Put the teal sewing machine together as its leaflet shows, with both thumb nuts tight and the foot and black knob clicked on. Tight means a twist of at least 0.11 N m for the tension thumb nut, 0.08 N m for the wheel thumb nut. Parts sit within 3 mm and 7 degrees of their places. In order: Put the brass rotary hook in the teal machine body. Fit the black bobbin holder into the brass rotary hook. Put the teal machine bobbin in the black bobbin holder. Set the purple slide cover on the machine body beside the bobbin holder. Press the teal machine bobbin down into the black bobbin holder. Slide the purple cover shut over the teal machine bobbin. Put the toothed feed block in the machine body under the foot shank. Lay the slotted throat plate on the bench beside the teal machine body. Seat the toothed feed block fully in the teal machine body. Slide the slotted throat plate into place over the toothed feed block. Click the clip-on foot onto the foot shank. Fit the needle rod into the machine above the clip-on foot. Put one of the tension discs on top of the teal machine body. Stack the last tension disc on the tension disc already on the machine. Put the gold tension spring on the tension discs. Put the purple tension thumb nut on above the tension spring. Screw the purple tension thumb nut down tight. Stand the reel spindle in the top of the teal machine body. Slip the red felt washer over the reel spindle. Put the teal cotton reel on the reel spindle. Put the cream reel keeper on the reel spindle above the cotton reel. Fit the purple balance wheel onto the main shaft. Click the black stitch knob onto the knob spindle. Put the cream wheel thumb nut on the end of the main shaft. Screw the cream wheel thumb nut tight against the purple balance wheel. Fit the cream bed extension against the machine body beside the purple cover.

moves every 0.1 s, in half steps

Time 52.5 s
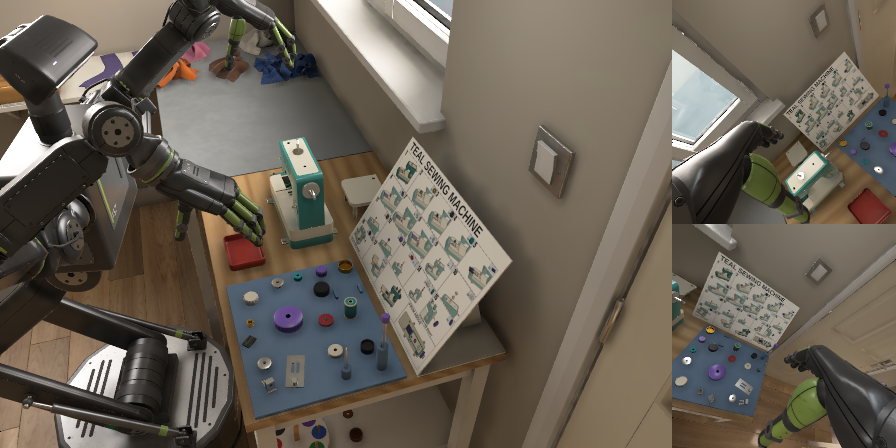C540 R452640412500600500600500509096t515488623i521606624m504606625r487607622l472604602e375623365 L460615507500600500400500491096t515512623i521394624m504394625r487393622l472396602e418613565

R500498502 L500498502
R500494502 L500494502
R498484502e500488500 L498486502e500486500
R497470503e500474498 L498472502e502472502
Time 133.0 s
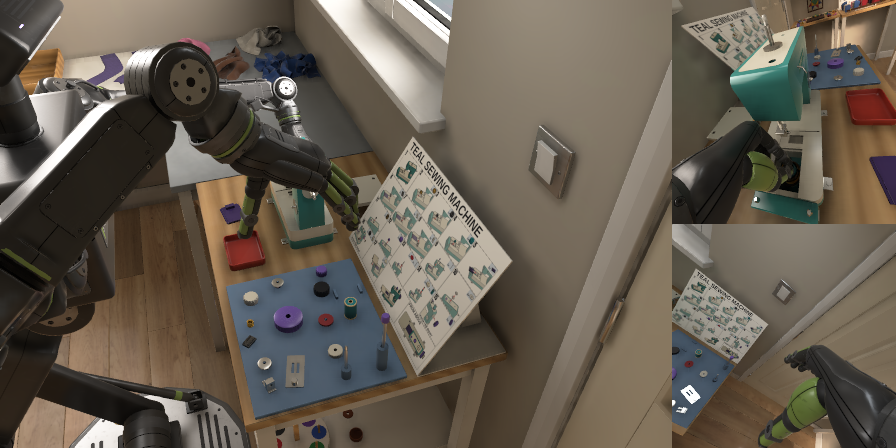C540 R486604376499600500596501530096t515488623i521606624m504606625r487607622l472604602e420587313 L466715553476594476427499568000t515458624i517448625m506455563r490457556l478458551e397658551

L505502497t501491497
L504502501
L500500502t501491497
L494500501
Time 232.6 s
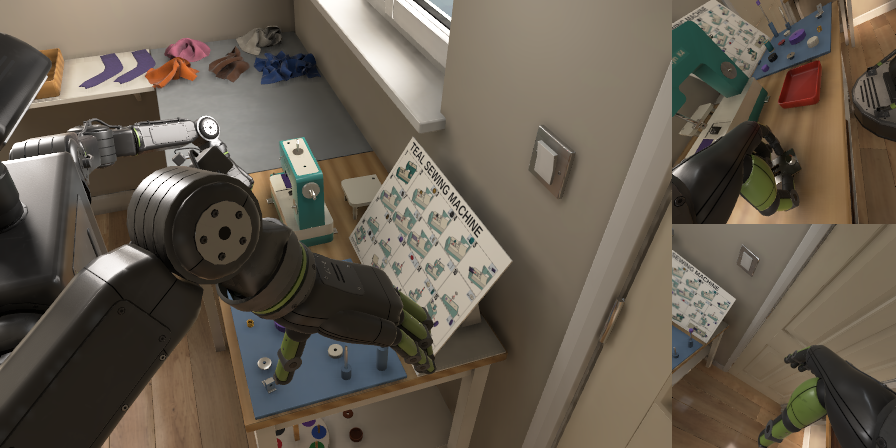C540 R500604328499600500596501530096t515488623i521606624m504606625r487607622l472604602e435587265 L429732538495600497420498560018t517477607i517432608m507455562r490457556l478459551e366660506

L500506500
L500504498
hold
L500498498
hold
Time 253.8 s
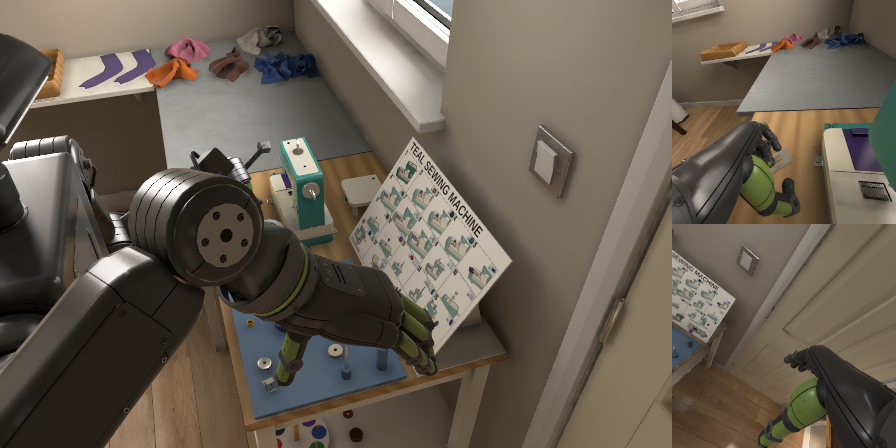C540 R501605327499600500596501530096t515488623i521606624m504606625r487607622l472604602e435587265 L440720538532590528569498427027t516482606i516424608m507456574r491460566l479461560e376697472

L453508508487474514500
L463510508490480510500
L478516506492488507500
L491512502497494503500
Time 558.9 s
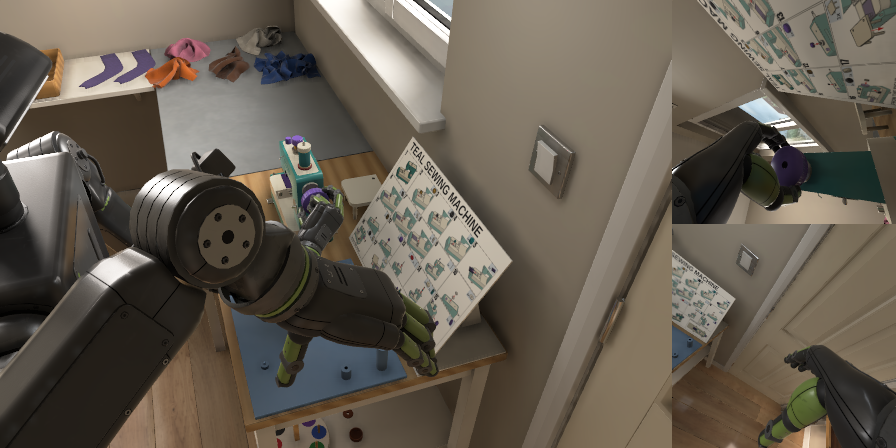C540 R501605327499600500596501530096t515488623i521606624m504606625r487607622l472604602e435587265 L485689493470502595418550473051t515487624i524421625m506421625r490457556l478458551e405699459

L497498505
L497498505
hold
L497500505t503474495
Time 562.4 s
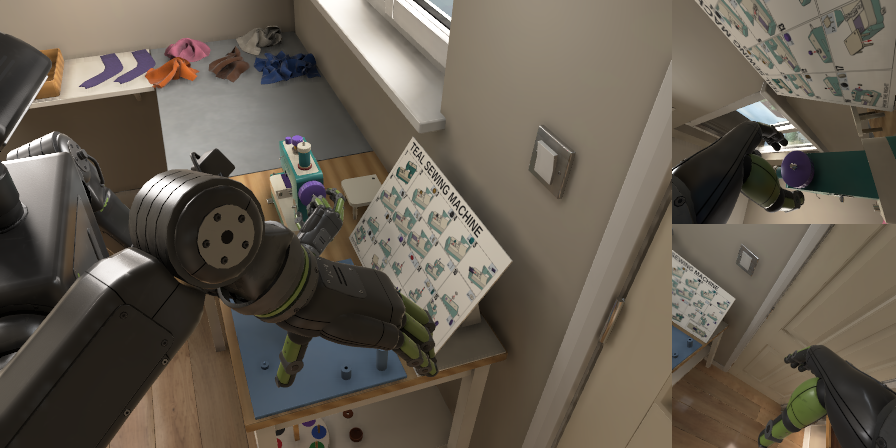C540 R501605327499600500596501530096t515488623i521606624m504606625r487607622l472604602e435587265 L485690491472503596416548474069t515495624i523411626m506411626r490460565l478460559e404699458

Lr500500501
hold
hold
Lt500502500i499498500m500506498
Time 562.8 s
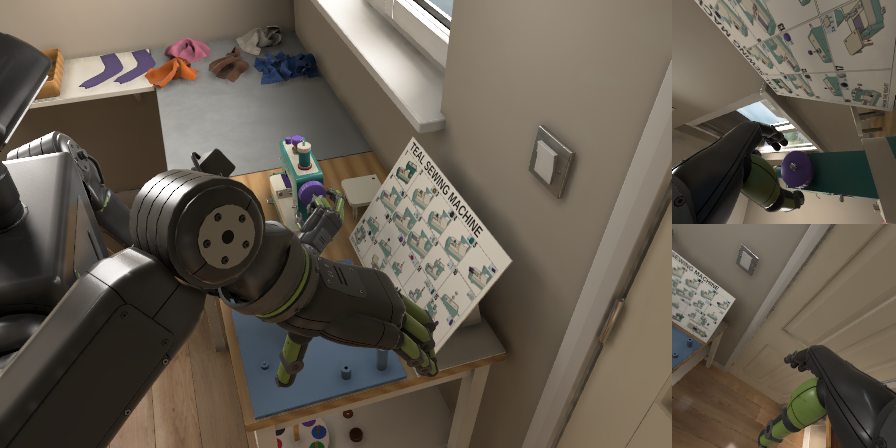C540 R501605327499600500596501530096t515488623i521606624m504606625r487607622l472604602e435587265 L485690491472503596416548474069t515495624i523411626m506411626r490460566l478460559e404699458

Lt500507500i497492500m499523490
Lt500513500i494486499m499538472
Lt500515499i494486498m500538459
Lt500511498i495491498m501523460
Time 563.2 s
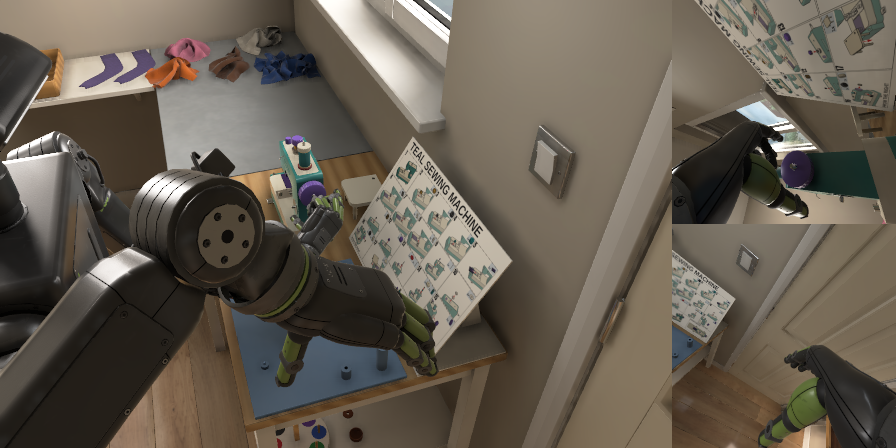C540 R501605327499600500596501530096t515488623i521606624m504606625r487607622l472604602e435587265 L485690491472503596416548474069t515507624i518398625m505448599r490460566l478460559e404699458

hold
Lm500501491
Lm500500497
hold
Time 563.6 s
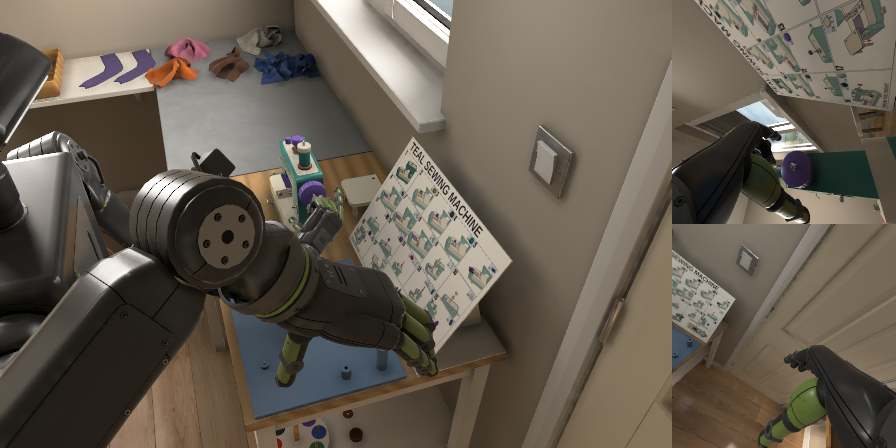C540 R501605327499600500596501530096t515488623i521606624m504606625r487607622l472604602e435587265 L485690491472503596416548474072t515512623i516395624m506456575r490460566l478460559e404699458

L498500500500502500500t500487502i499512502
L499506494495508503500t500482502i499518502
L499512485490512508500
L497518477485518513500t500489500i500511500
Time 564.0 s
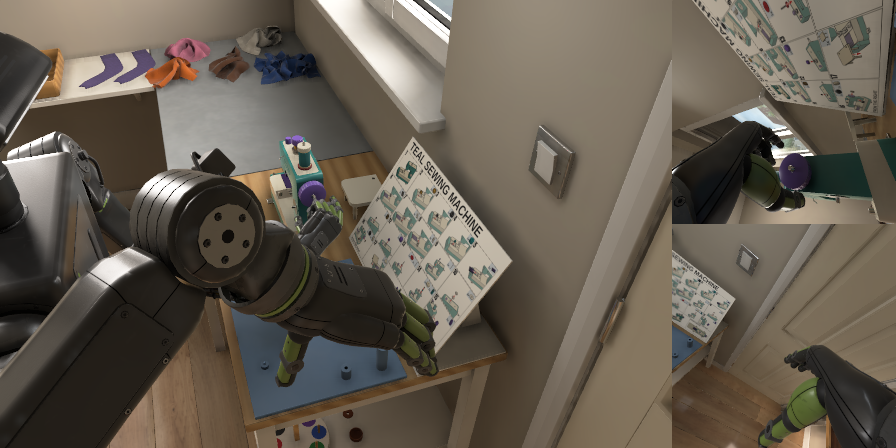C540 R501605327499600500596501530096t515488623i521606624m504606625r487607622l472604602e435587265 L486691489477506597413544477048t515497625i515411626m506457575r490460566l478460559e402700458

L496524472483524515500t500490500i500509500
L495528474480528516500t500493500i501506500m500500499r500500499e462504514
L496528479480528516500t500495500i500504500m501500500r499500500
L496526481480526516500t500496500i500505500r500500499
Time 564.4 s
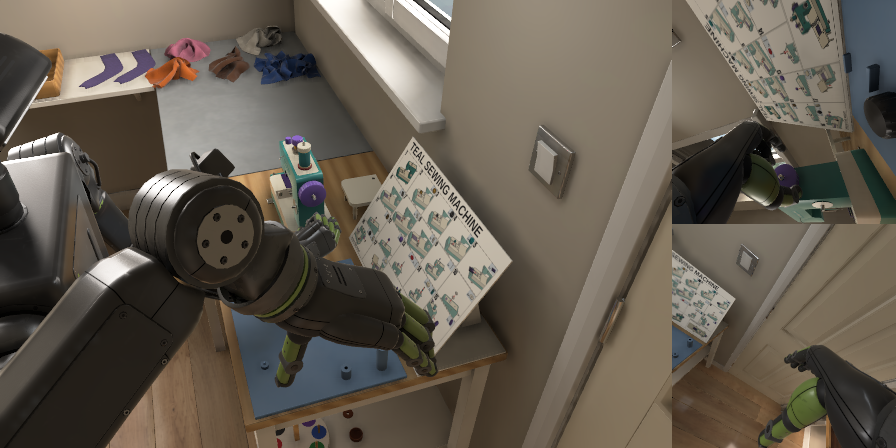C540 R501605327499600500596501530096t515488623i521606624m504606625r487607622l472604602e435587265 L486698483495518598405531489035t515488625i515419626m506457574r490460566l478460559e394701461

L496524481480526516500t501487498i501514498m500500497r500500498l501500498
L498522483480528516500t500497500i500505500m499500500r501500500l501500500
L497520485480528518500t500502500i500496500r500500501
L495518485480526518500m500500502
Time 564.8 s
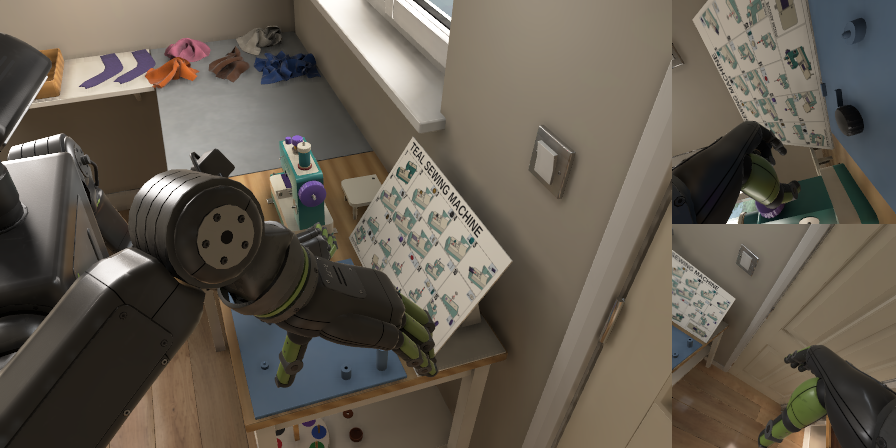C540 R501605327499600500596501530096t515488623i521606624m504606625r487607622l472604602e435587265 L486704478513535593402516508029t515484624i515423625m506457574r490460566l479461559e387700465

L497518485480526516500
L497516487478526516500t500502500
L496514489478526516500
L498512489480528516500e490474547
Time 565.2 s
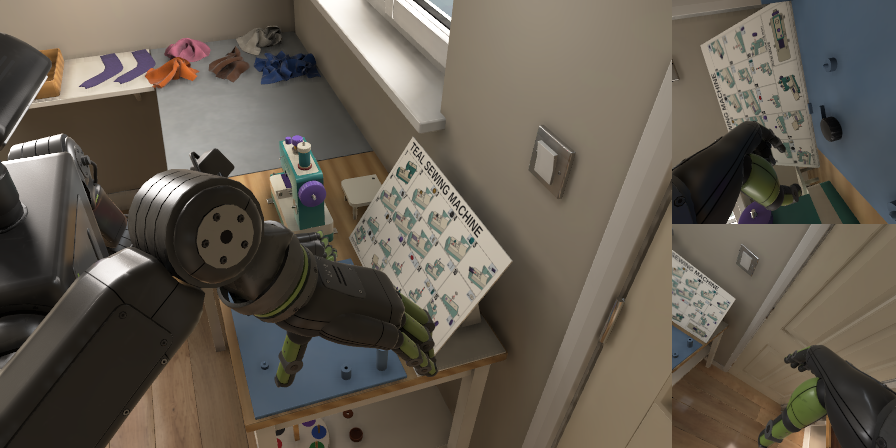C540 R501605327499600500596501530096t515488623i521606624m504606625r487607622l472604602e435587265 L486708475525550583404506525033t515487624i515420625m506457574r490460566l479460559e383697471

L499510487480528518500e495470550
L498508489478526518500e498470549
L498508489478526518500
L500506490480526516500
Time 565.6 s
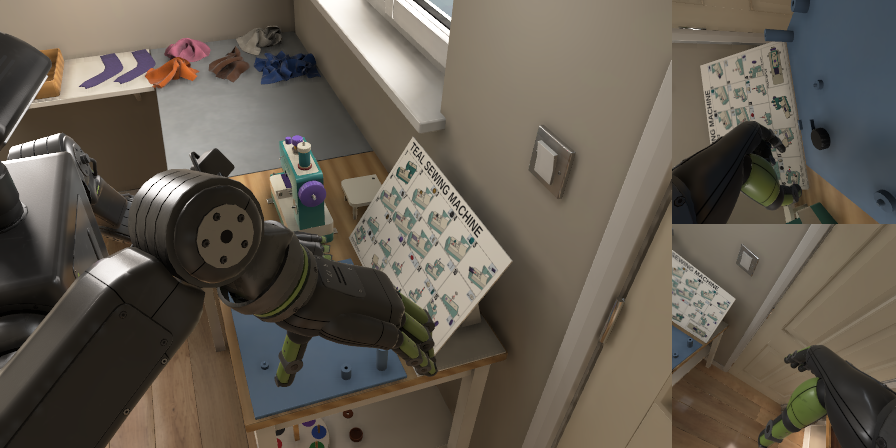C540 R501605327499600500596501530096t515488623i521606624m504606625r487607622l472604602e435587265 L486711472532564570409500542033t515487624i515420625m506457574r490460566l479460559e382691482

L500502490480526516500
L500502492478526518500
L500502492478528518500
L500502492478528518500
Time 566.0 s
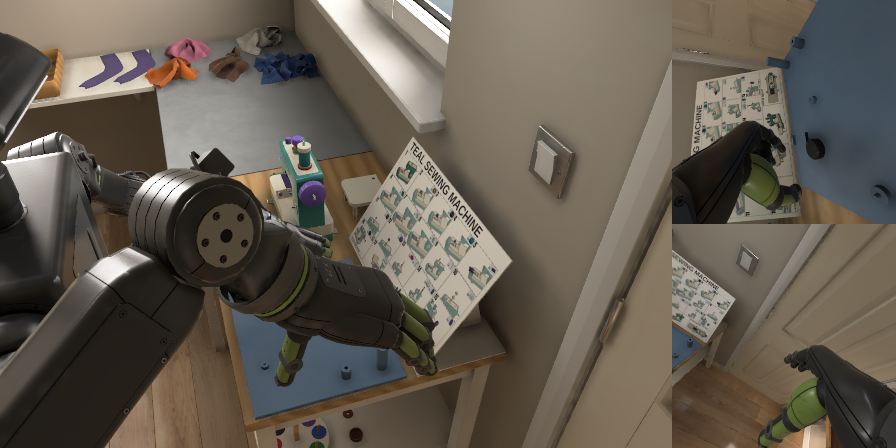C540 R501605327499600500596501530096t515488623i521606624m504606625r487607622l472604602e435587265 L487712468536579550422496562033t515487624i515420625m506457574r490460566l479460559e384683492

L502502492478526518500
L502500492480526518500
L502502492480526518500
L501504494478526518500
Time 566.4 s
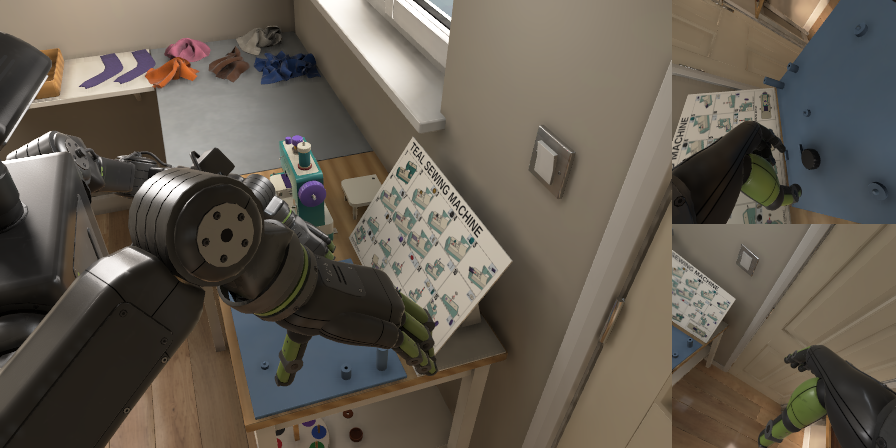C540 R501605327499600500596501530096t515488623i521606624m504606625r487607622l472604602e435587265 L487713466533588533434496575033t515487624i515420625m506457574r490460566l479460559e388675498

L501508494480524516500
L499516496485518511500
L499520496490512506500
L498514498495506503500
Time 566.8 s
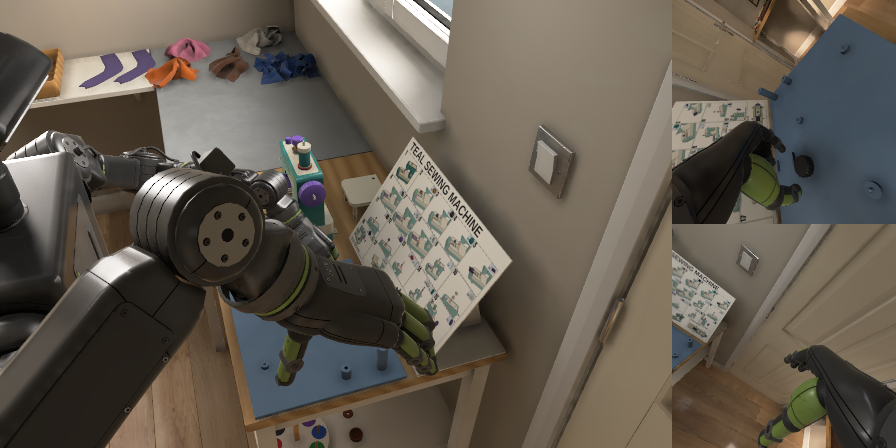C540 R501605327499600500596501530096t515488623i521606624m504606625r487607622l472604602e435587265 L487717465529594519446500584033t515487624i515420625m506457574r490460566l479460559e391673499

hold
hold
hold
hold
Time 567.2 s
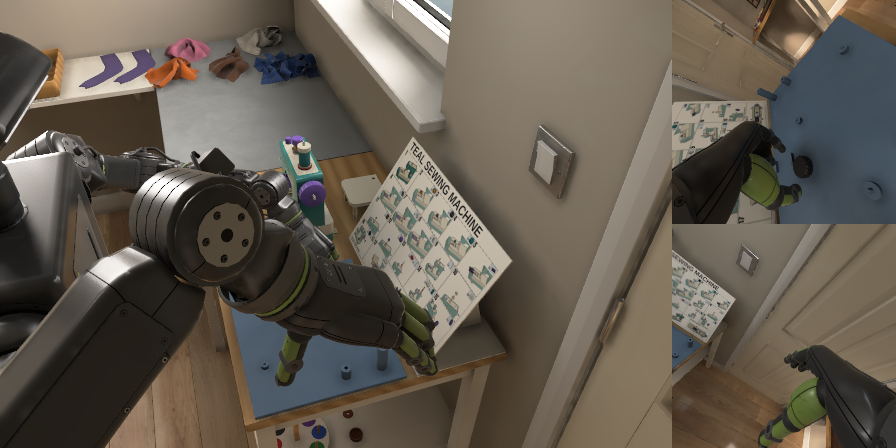C540 R501605327499600500596501530096t515488623i521606624m504606625r487607622l472604602e435587265 L487718465528594518446500584033t515487624i515420625m506457574r490460566l479460559e391673499

hold
hold
hold
L498500500
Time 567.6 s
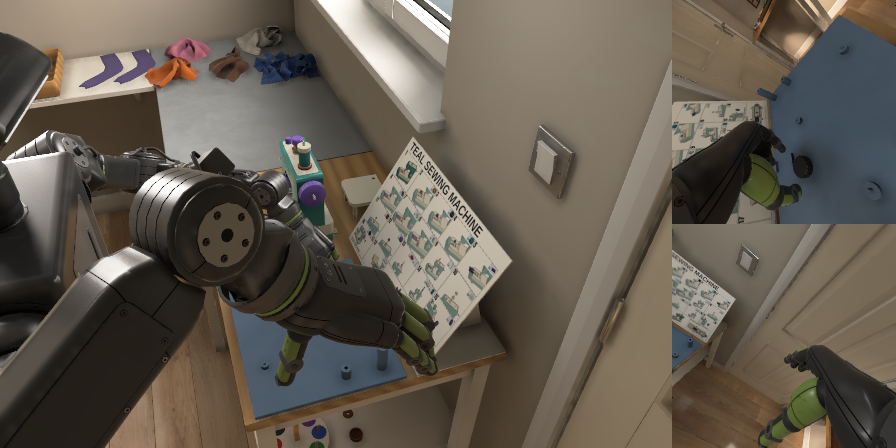C540 R501605327499600500596501530096t515488623i521606624m504606625r487607622l472604602e435587265 L487718465528594518446500584033t515487624i515420625m506457574r490460566l479460559e391673499

L498516500
L500534502
L500536502
L498528500
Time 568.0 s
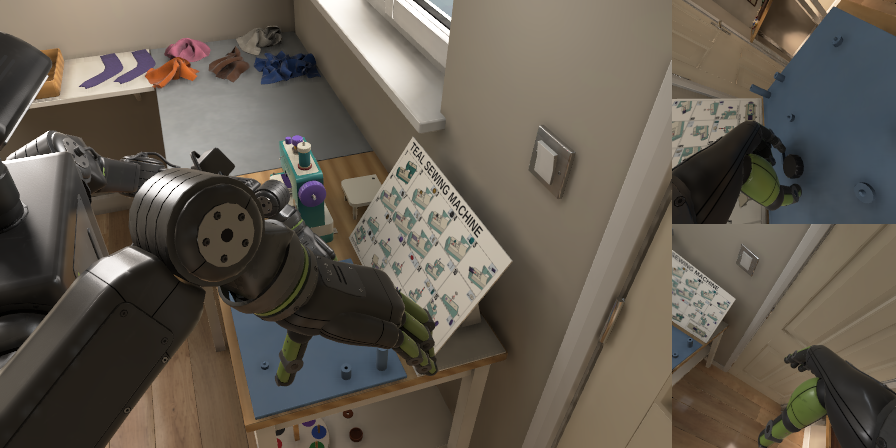C540 R501605327499600500596501530096t515488623i521606624m504606625r487607622l472604602e435587265 L487723465528594518446500584033t515487624i515420625m506457574r490460566l479460559e391675498

L498514500
hold
hold
Lt500494500i500505500
